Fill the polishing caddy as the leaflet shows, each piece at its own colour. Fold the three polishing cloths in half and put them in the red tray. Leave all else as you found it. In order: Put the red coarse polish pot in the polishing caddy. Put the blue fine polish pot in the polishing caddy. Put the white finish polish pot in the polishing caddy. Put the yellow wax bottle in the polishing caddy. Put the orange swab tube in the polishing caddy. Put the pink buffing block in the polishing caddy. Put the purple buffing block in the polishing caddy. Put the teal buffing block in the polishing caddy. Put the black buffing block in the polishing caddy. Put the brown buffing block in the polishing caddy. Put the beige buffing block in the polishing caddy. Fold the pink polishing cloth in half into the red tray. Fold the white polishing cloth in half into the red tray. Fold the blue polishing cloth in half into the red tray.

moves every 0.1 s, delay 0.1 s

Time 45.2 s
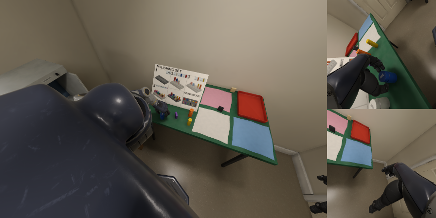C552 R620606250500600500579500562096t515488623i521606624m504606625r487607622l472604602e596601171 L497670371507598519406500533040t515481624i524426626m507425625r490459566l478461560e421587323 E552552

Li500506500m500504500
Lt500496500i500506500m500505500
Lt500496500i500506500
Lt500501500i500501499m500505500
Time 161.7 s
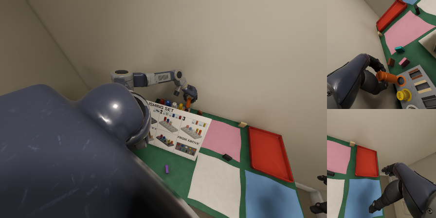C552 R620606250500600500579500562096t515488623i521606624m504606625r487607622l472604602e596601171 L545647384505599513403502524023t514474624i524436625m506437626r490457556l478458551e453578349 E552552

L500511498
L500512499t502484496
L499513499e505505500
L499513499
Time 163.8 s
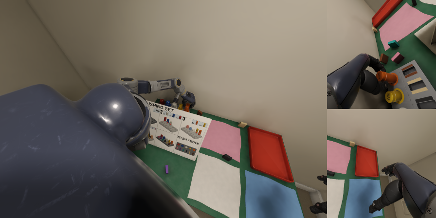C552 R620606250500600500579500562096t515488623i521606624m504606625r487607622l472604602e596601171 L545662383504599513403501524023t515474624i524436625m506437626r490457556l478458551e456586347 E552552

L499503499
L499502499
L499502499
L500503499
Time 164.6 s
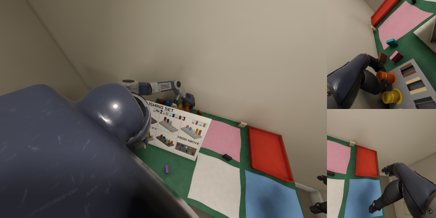C552 R620606250500600500579500562096t515488623i521606624m504606625r487607622l472604602e596601171 L545665383504599513403501524023t514474624i524436625m506437626r490457556l478458551e457588347 E552552

L499503499
L499499499t503483495i499509497m500509497
hold
hold
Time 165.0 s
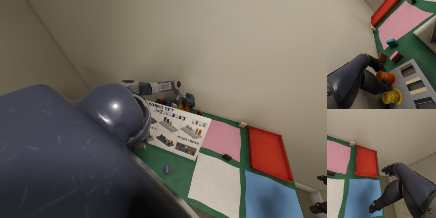C552 R620606250500600500579500562096t515488623i521606624m504606625r487607622l472604602e596601171 L545665384504599513403501524023t515474624i524436625m506437626r490457556l478458551e457588347 E552552

hold
hold
hold
Lt501485496i498507498m500507497
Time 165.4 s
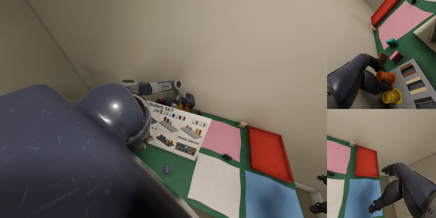C552 R620606250500600500579500562096t515488623i521606624m504606625r487607622l472604602e596601171 L545665383504599513403501524023t515474624i524436625m507437626r490457556l478458551e457588347 E552552

Lt500494499i499503499m500503499
Lt500501500i500499500m500499500
Lt500502500i501498500m500498500
Lt500503500i500497500m500497500
Lt500503500i500496500m500496500
Li500497500m500497500
Lt501500500m500496500r500501502l500501501
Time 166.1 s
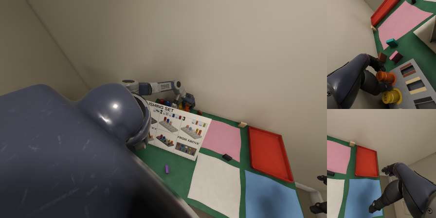C552 R620606250500600500579500562096t515488623i521606624m504606625r487607622l472604602e596601171 L545665383504599513403501524031t515478624i524431625m507433626r490457556l478458551e457588346 E552552

Lt500499500i500499500r500502506l500502505
L500499499r500501504l500501504
L501499499r500503504l501501506
Lr500502504
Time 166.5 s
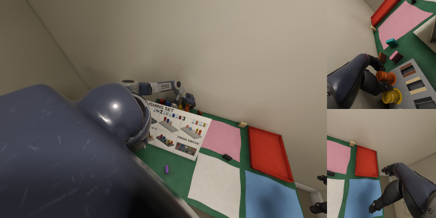C552 R620606250500600500579500562096t515488623i521606624m504606625r487607622l472604602e596601171 L545665383504599513403501524033t515477624i524430625m507429626r490459560l478460555e457588347 E552552

Ll501501504
Ll500500502
Lr500500502
Ll500500501
R499496499e500496501 L499496499r500499501e501497500
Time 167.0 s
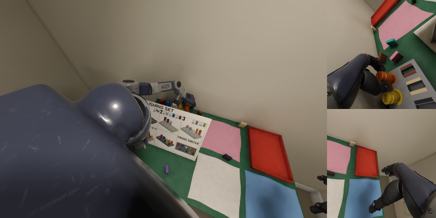C552 R620606250500600500579500562096t515488623i521606624m504606625r487607622l472604602e596601171 L545665383504599513403501524033t515477624i524430625m507429626r490461564l478461559e458588347 E552552

R499488499e500489501 L499488499r500499501e501489500
R499480499e501481501 L500480499e501482500
R499476499e503477501 L500475499e501478501
R500475499e503477502 L499474498e500478501
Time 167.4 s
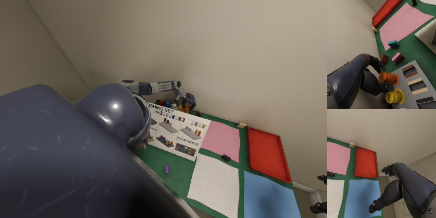C552 R619606250500600500579500562096t515488623i521606624m504606625r487607622l472604602e596601171 L545664383504599513403501524033t515477624i524430625m507429626r490460566l479461560e457588346 E552552

R500477499e502478501 L499476499e500479500
R499480499e500479500 L500479499e502480500
R499485499e496483499 L500485499e504482500
Re496491499 Le504490499
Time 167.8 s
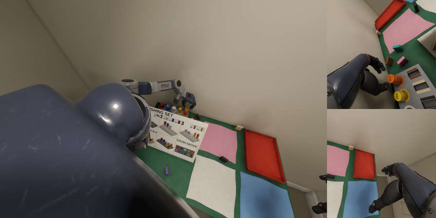C552 R620605250500600500579500562096t515488623i521606624m504606625r487607622l472604602e597600171 L545663383504599513403501524033t515477624i524430625m507429626r490460566l479461560e457588347 E552552

hold
hold
R500498499
hold
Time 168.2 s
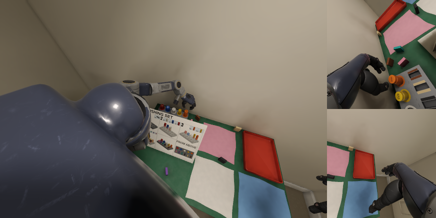C552 R620607250500600500579500562096t515488623i521606624m504606625r487607622l472604602e595602171 L546665383504599513403501524033t515477624i524430625m507429626r490460566l479461560e458589346 E552552

L500499498
L503502493498499500500
L507505487497498501500t500499500m500502499
L511508482496497501500i500501500m500501499
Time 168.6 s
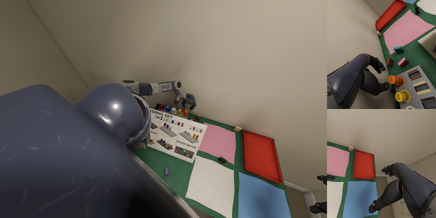C552 R620607250500600500579500562096t515488623i521606624m504606625r487607622l472604602e596601171 L547666381504599511403501523033t515477624i524430625m507429626r490460566l479461560e459589346 E552552

L514510479495497501500i499500500
L515512477495498501500t500495499i499502499m500503499r500500499l500500499e514503502
L514511479495498501500t499500500i499500500m500499500r500500501l501500500e514502502
L513509482496497501500t500495499i500502500m500502500r500500499l500500499e513504501
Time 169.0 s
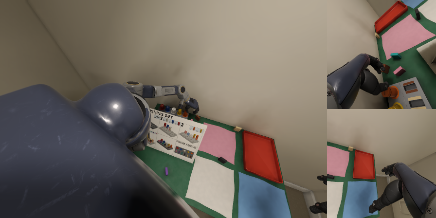C552 R620607250500600500579500562096t515488623i521606624m504606625r487607622l472604602e596601171 L553671372502600504402501520028t515474624i523431625m507432625r490460565l478461559e463591347 E552552

L509507485497498501500t501490498i500505499m499504499r500500497l500500498
L505503490498499501500t502484496i500508498m499507498r500500497l501500497
Lt500504501i500499501m500499501r500500501l500500501
hold
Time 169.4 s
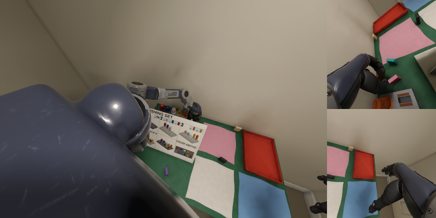C552 R620606250500600500579500562096t515488623i521606624m504606625r487607622l472604602e596601171 L556674367500600500401500517015t516466622i523436624m506435624r490460563l479461558e466591347 E552552

Ll500500502
R499500499 L499499499
L498499498 B501501500
L497499495 B504502500
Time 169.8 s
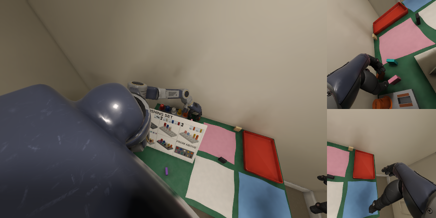C552 R620606250500600500579500562096t515488623i521606624m504606625r487607622l472604602e596601171 L556673367500600500401500517028t515474624i523432626m506432625r490460566l479461559e466591347 E552552

L496500493 B507503500
L495500492 B509504500
L495500490 B510505500
L494499488 B512505500
